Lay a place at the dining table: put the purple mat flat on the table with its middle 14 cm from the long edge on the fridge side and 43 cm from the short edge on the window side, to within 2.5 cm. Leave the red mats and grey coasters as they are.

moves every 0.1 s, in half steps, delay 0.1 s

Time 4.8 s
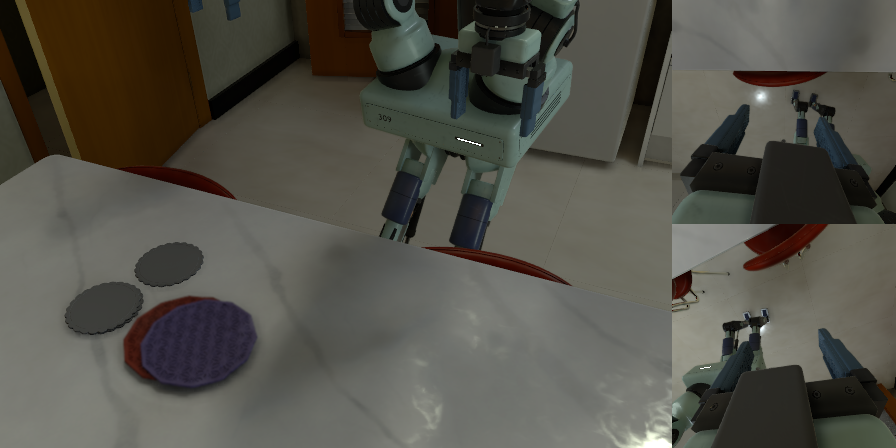C537 R436601553500600500421500561094e491537603 L549612448500600500421500561094e595540505

hold
R499494498 L499494498
R498478496e499480498 L498478496e499478498
R496456495498500501500e499458498 L497456497e499456498
R496440495e499440498 L496438495498500501500e499436498
R496440495e501436497 L495440493e499432498
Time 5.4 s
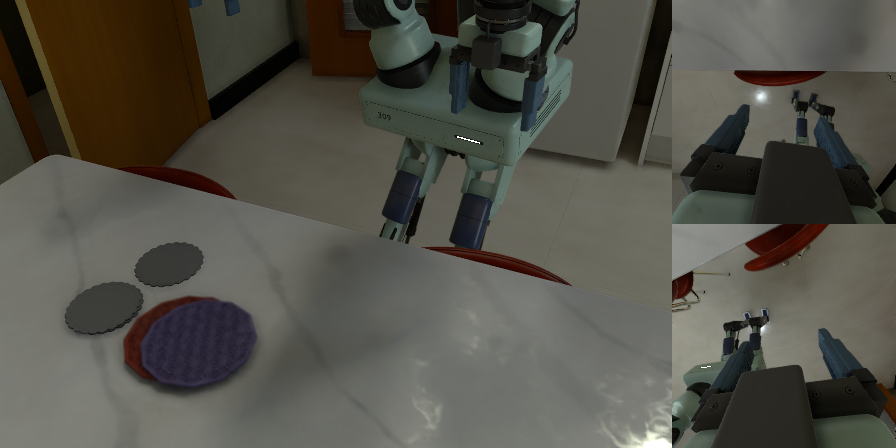C537 R436597553500600500421500561094e491535603 L549608448500600500421500561094e595538505

R499448498e501440497 L498448496e500434496
R504464505e502444499 L503464503e500438496
R505484507502500499500e503464501 L506484508502500499500e502458499
hold
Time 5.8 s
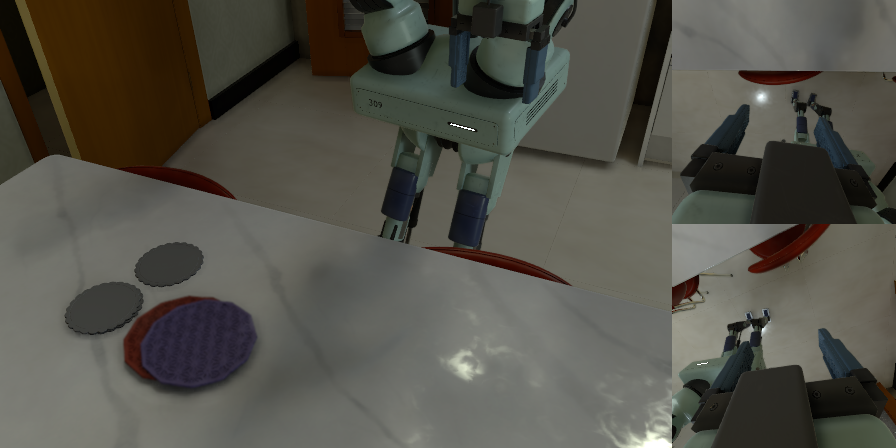C537 R435587552500600499421500561094e491524602 L548599447500600499421500561094e595526504

L502506506
hold
hold
hold
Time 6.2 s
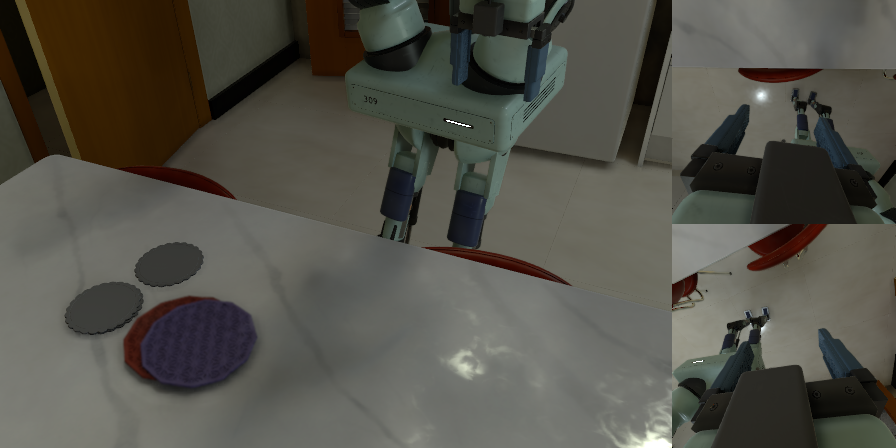C537 R436588553500600500421500561094e492522603 L549599448500600500421500561094e595524504

L479506485495498504500
L460516478491498508500
R502500504 L437528468485496511500
L418536456481496512500
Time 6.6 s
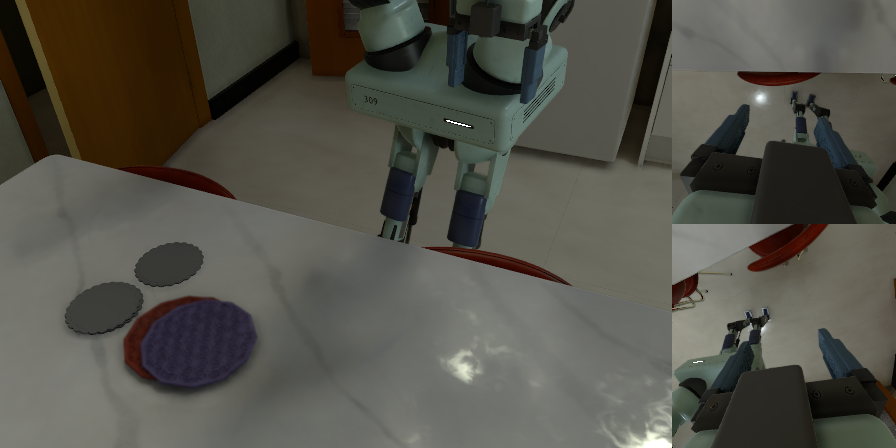C537 R436587553500600500421500561094e492522602 L546600446498600498420500560094e595524503

L401544446480494515500
L392550440478494516500
L387554439479494518500
L385554440477494518500
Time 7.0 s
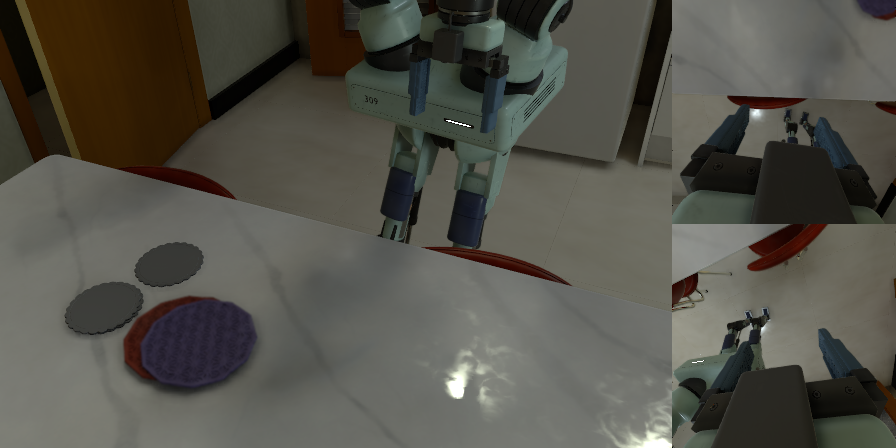C537 R436587553500600500421500561094e492522603 L531607438491599487418500558094e587526496

L387554439476494519500
L387554439476494519497e433536455
L387556439474494520500
L387556439474494520495
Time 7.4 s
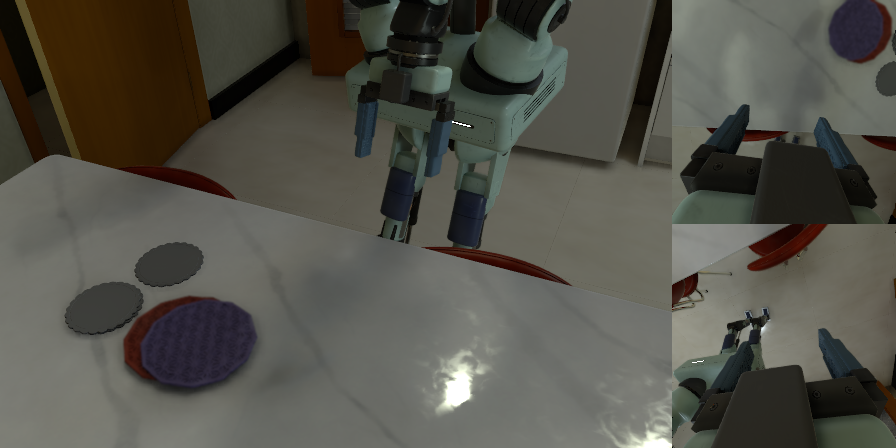C537 R436587553500600500421500561094e492522603 L511617428481595473416499555094e575532488

L389558438474492520500
L390558440474492520500
L392560440474492520500
L392560441474494520497
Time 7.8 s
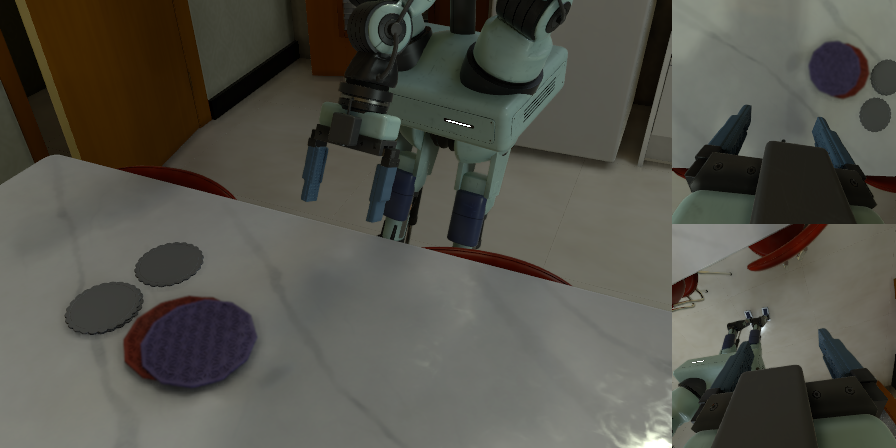C537 R436587553500600500421500561094e492522603 L492627417473587459414497551089e560540482

L394562441474494520500
L397564442475494517500
L400568443477494516500
L403572446477494516500
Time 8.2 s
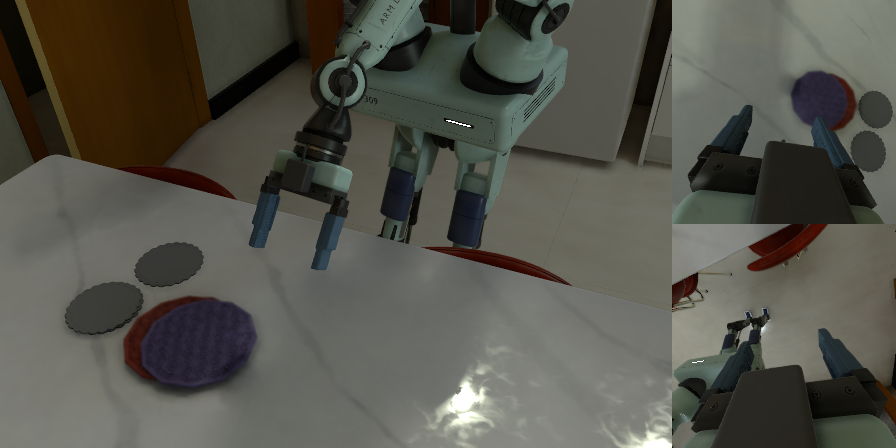C537 R436587553500600500421500561094e492522603 L474638407465576446413495548086e540552482

L412570451478494516500
L424566459480496515500
L438556468483496512500
L455548476487498510500
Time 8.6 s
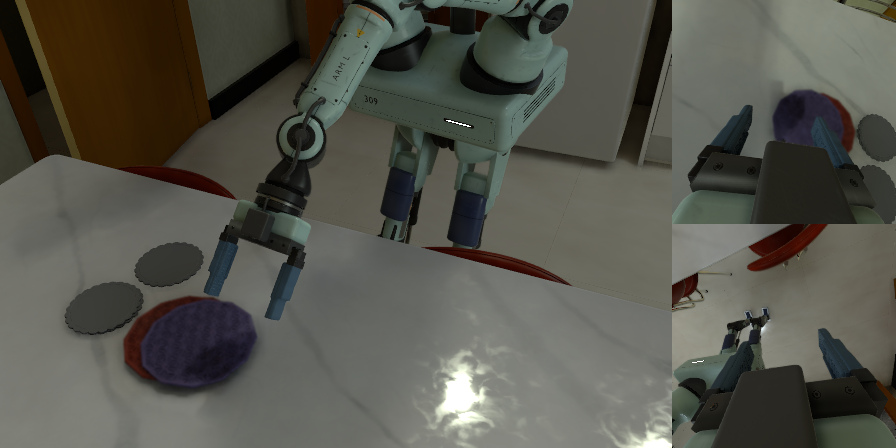C537 R436587553500600500421500561094e492522603 L458650399461566436412493546086e524573484

L469538483490498507500
L482528488
hold
L498508496
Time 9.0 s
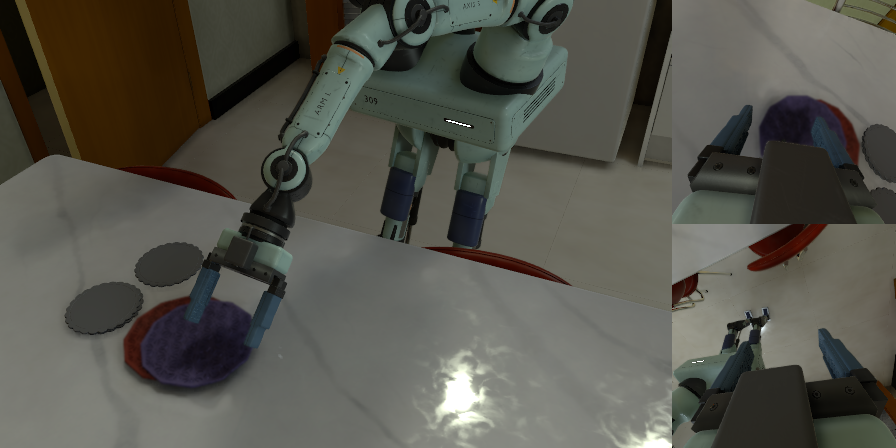C537 R436587553500600500421500561094e492522603 L452657396459560431411492546086e519587486

hold
hold
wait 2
L499504498
L499508498
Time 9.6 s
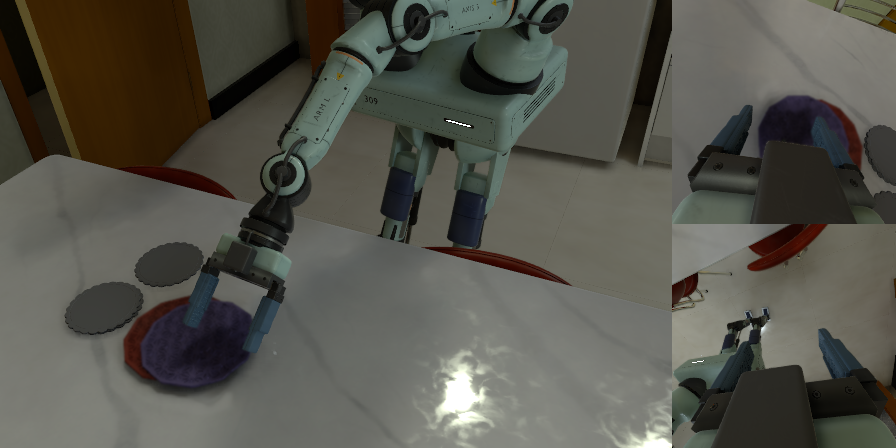C537 R436587553500600500421500561094e492522603 L451659395459560431411492546086e519588486

L499514498
L497514499500502500500
L499514498
L499514498
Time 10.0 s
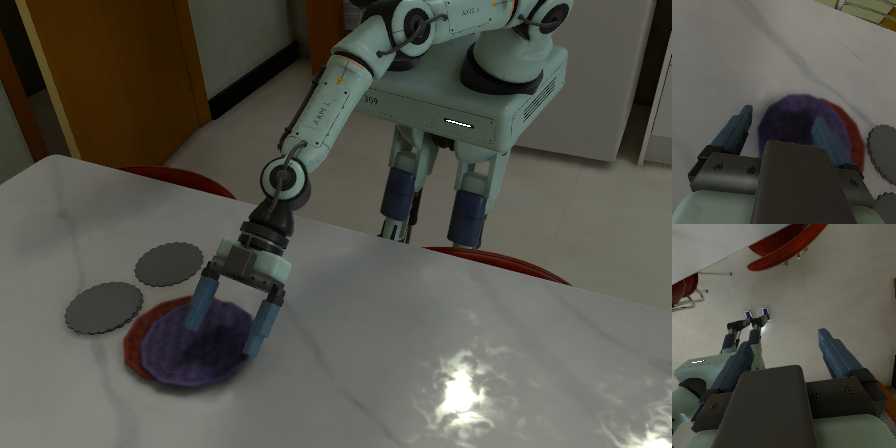C537 R436587553500600500421500561094e492522603 L451660395459560431411492546086e519590485

L501514497
L499514498
L499514498
L500514500
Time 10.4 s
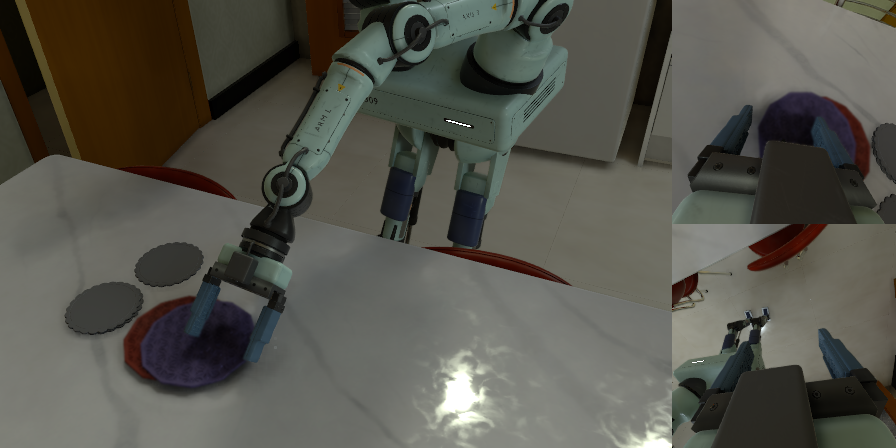C537 R436587553500600500421500561094e492522603 L451663394458560431412492546086e519592485

L500514500
L500514500
L500514500
L500500500
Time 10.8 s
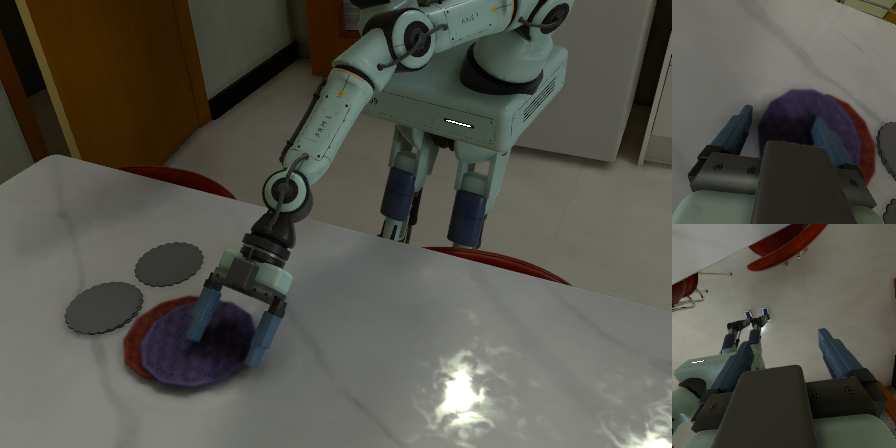C537 R436587553500600500421500561094e492522603 L451665394458560431412491546086e519594485

hold
hold
hold
hold
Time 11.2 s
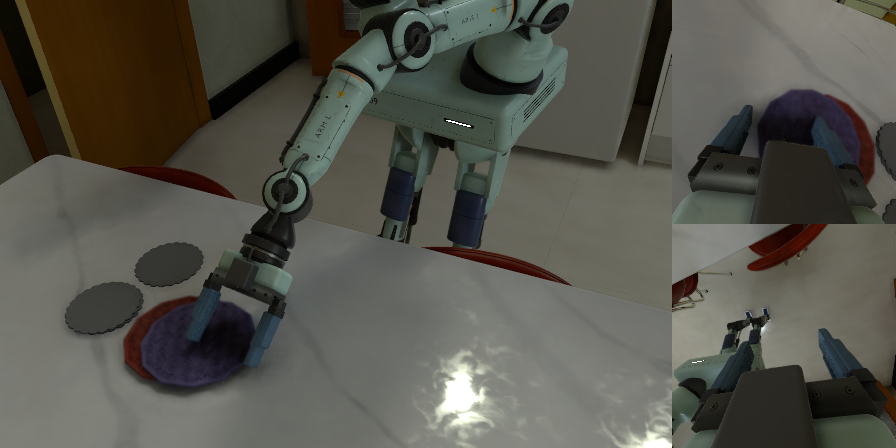C537 R436587553500600500421500561094e492522603 L451665394458560431412491546086e519594484

hold
L500502500500500500497
L498510501
L497518503503500501495
L495522504503500503500
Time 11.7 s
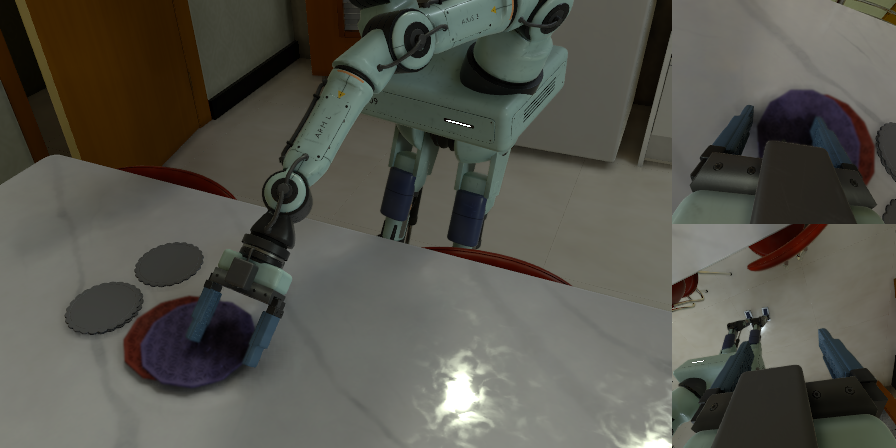C537 R436587553500600500421500561094e492522603 L451665394458559431412491546078e519595484

L497522503504500505493
L497522503504500505500
L492520508504500500493
L491516508501500493500
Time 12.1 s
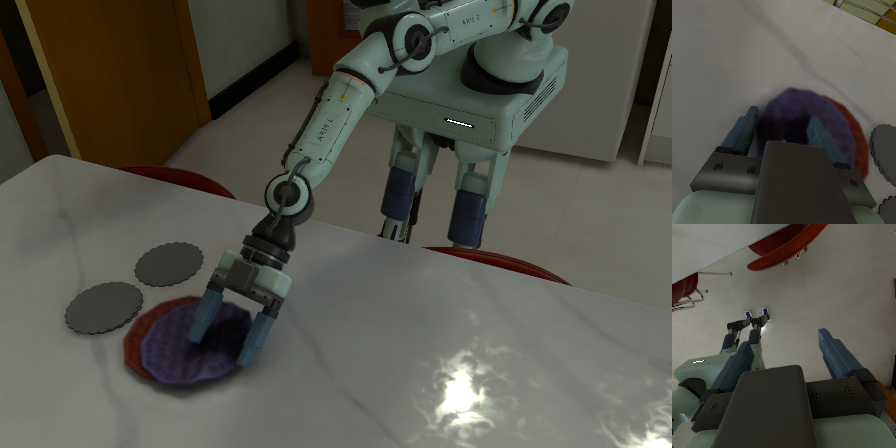C537 R436587553500600500421500561094e492522603 L450665395455558432412486546065e519596484

L491512508496500486488
L491508508495502483500
L488508512496502486484
L488508512499500494500
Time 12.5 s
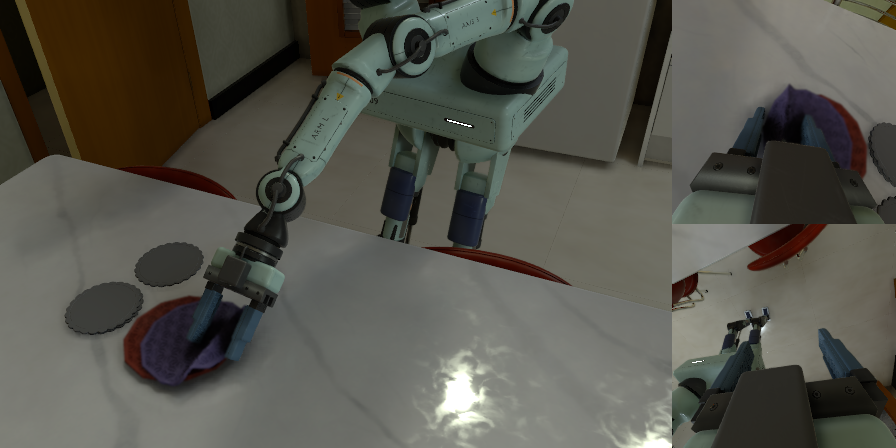C537 R436587553500600500421500561094e492522603 L448664396458559431412491547040e519597484

L486508513503500501462
L488506512503500501500
L494506507503500497500
L494506507500500496500
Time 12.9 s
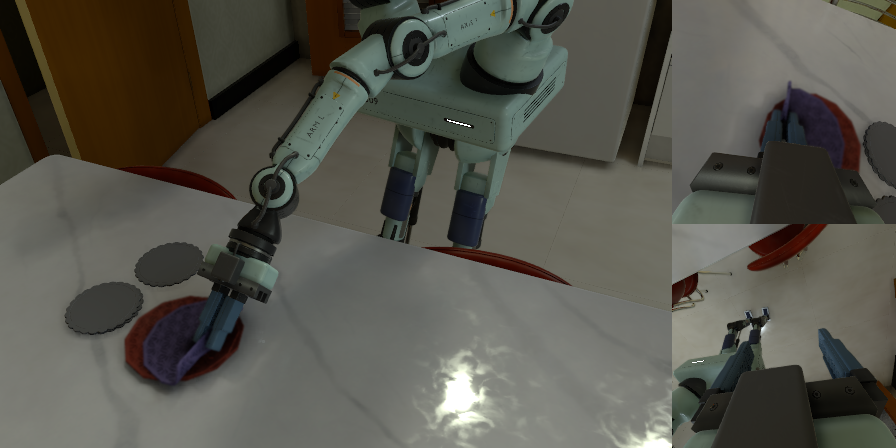C537 R436587553500600500421500561094e492522603 L446664397458559431412491546011e518597485

hold
hold
hold
hold
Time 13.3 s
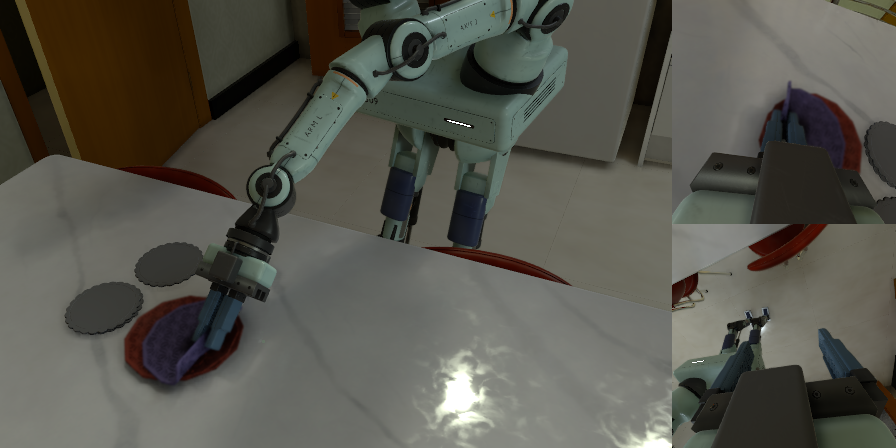C537 R436587553500600500421500561094e492522603 L445664397459559430411493546011e518598485

L498488505
L500468504
L506438504
L519420503
L539404505501500497500
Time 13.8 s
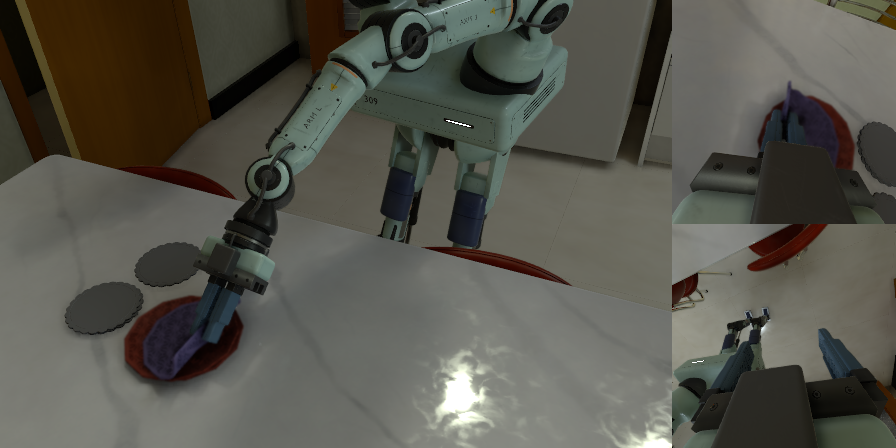C537 R436587553500600500421500561094e492522603 L445660398459559431412492546011e518593486

L560398507
L580404514
L597420519498500496500
L612440524
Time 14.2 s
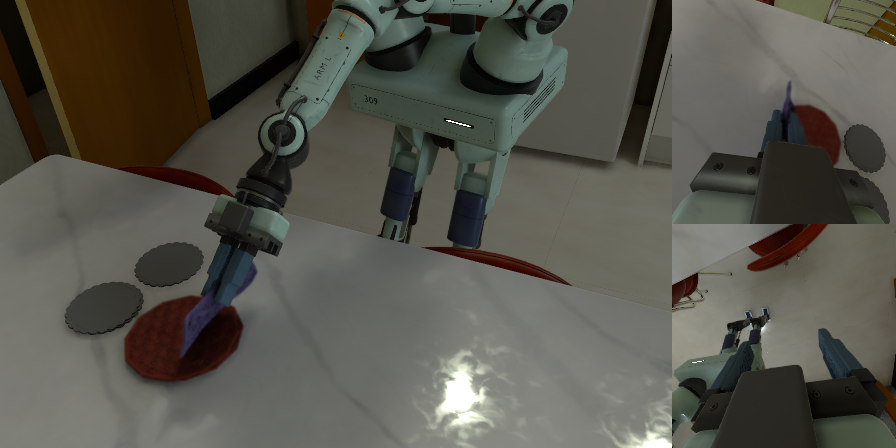C537 R436587553500600500421500561094e492522603 L454643399459560431412493547011e520572490

L621454524498500496500
L628470524
L630484525e504454550
L632500524498500496500e498472542
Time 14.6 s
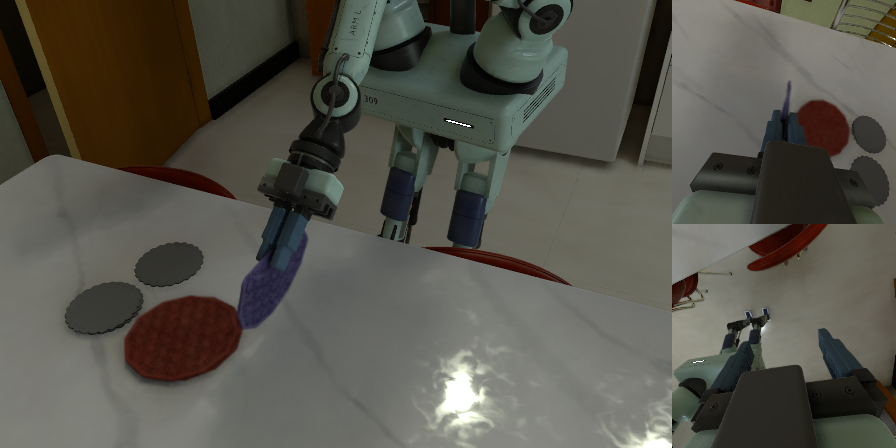C537 R436587553500600500421500561094e492522603 L474634403460560431412495547011e522556500

L629510523e497484529
L627522518498500496500e497498512
L625534514e497508497
L623546508500500496500e494522481
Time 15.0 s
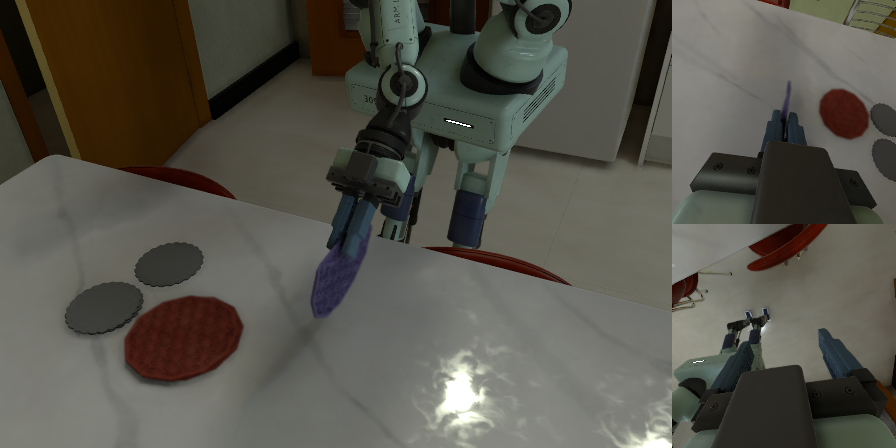C537 R436587553500600500421500561094e492522603 L496635407460560431412496547011e522552506

L622556505
L615566499498500496500
L608574493
L595580488e498570434
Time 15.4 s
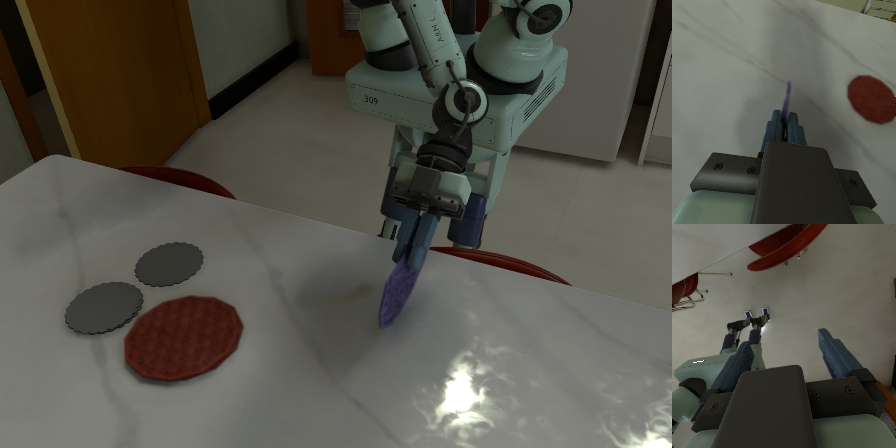C537 R436587553500600500421500561094e492522603 L517643408461561431412498547011e522557501

L580578483501500497500e500572435
L563572484
L548564484
L536554487
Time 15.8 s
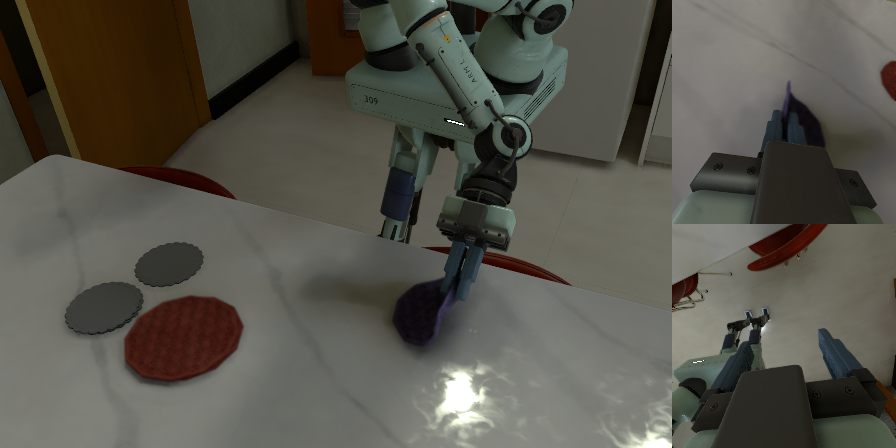C537 R436587553500600500421500561094e492522603 L532657406462561431412499547011e522569490

L526542489
L517530493
L511520495499500498500
hold
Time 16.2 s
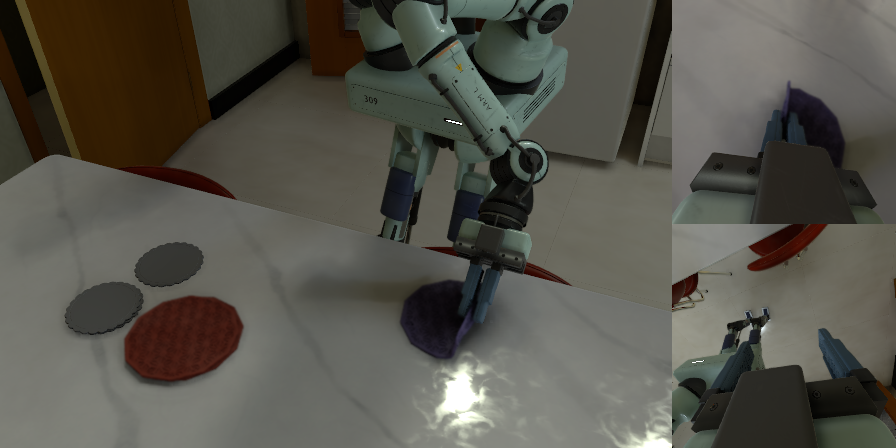C537 R436587553500600500421500561094e492522603 L537665404462561431412499548011e523576484

L504506498
hold
hold
L511502495498500496510
L519500490498500494521
